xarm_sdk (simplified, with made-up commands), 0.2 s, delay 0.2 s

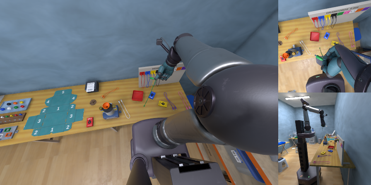R 345 17 459, -43 60 -68, 59 -39 -71, 0, tips 18 39 106, 20 49 107, 7 45 62, -10 43 56, -22 42 50. Base. Camera 8 147 902, 51 -5 -86, -10 -99 0
arm.set_servo_cartesian([345.4, 16.7, 459.5, -133.8, -10.6, 45.5])
arm.set_gripper_position(0)
arm.move_thumb(17.9, 38.6, 105.9)
arm.move_index(19.5, 49.1, 107.5)
arm.move_middle(6.6, 44.9, 62.0)
arm.move_ring(-9.9, 43.5, 55.6)
arm.move_little(-21.8, 42.0, 50.5)
base.move(0.0, 0.0, 0.0)

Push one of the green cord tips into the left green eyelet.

arm.set_servo_cartesian([352.1, 16.7, 359.8, -138.6, -10.2, 20.9])
arm.set_gripper_position(2)
arm.move_thumb(23.1, 66.7, 81.2)
arm.move_index(26.6, 22.7, 79.8)
arm.move_middle(6.6, 44.9, 62.1)
arm.move_ring(-9.9, 43.5, 55.5)
arm.move_little(-22.2, 41.6, 50.0)
